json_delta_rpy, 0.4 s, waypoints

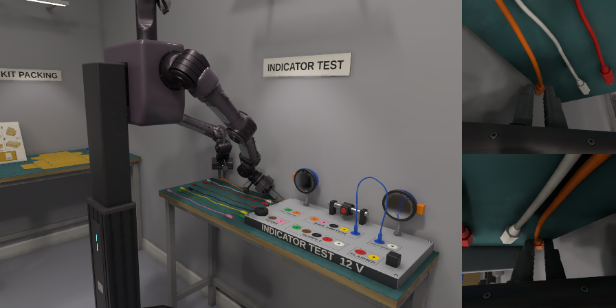R 583 -200 815, 38 -70 -61, 88 47 0, 12. L 579 203 840, 32 42 -85, -80 60 0, 12. Base. Camera -531 -1068 1316, 66 72 -21, 74 -68 1

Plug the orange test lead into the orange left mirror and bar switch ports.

{"right": {"position": {"x": -20.6, "y": -9.2, "z": 19.9}, "rotation": {"roll": 19.3, "pitch": -9.8, "yaw": -4.7}, "grip": 0.00}, "left": {"position": {"x": -34.7, "y": -39.9, "z": 36.7}, "rotation": {"roll": -15.0, "pitch": -17.9, "yaw": 10.0}, "grip": 0.00}, "base": {"forward": 0.4, "left": 0.0, "turn_left": 0.0}}
